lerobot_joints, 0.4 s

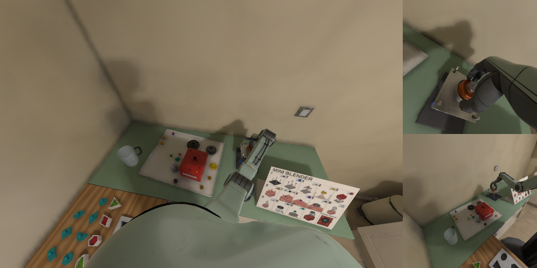R joints 66 39 56 11 -67 -21, 415 -627 148, -8 9 -99, 68 -72 -12, 64, tips 19 14 148, 30 98 150, 8 98 150, -13 48 80. Torso joints 826. Base. Head -29 49. Camera 98 -38 953, 57 -31 -76, -48 -88 0
{"j1.pos": 66.0, "j2.pos": 38.7, "j3.pos": 56.5, "j4.pos": 10.9, "j5.pos": -67.1, "j6.pos": -21.2, "grip.pos": 56, "thumb_x.pos": 19.4, "thumb_y.pos": 14.4, "thumb_z.pos": 148.3, "index_x.pos": 30.4, "index_y.pos": 97.8, "index_z.pos": 149.8, "middle_x.pos": 8.0, "middle_y.pos": 98.0, "middle_z.pos": 149.7, "ring_x.pos": -13.3, "ring_y.pos": 48.2, "ring_z.pos": 79.5, "t1.pos": 825.9, "forward.pos": 0.0, "left.pos": 0.0, "turn_left.pos": 0.0, "pan.pos": -28.6, "tilt.pos": 49.3}

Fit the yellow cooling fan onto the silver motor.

{"j1.pos": 65.9, "j2.pos": 41.5, "j3.pos": 51.5, "j4.pos": 10.4, "j5.pos": -67.8, "j6.pos": -19.8, "grip.pos": 56, "thumb_x.pos": 19.8, "thumb_y.pos": 14.5, "thumb_z.pos": 148.3, "index_x.pos": 30.3, "index_y.pos": 98.3, "index_z.pos": 149.8, "middle_x.pos": 8.0, "middle_y.pos": 97.9, "middle_z.pos": 149.7, "ring_x.pos": -13.4, "ring_y.pos": 48.6, "ring_z.pos": 79.4, "t1.pos": 825.9, "forward.pos": 0.0, "left.pos": 0.0, "turn_left.pos": 0.0, "pan.pos": -28.6, "tilt.pos": 49.3}
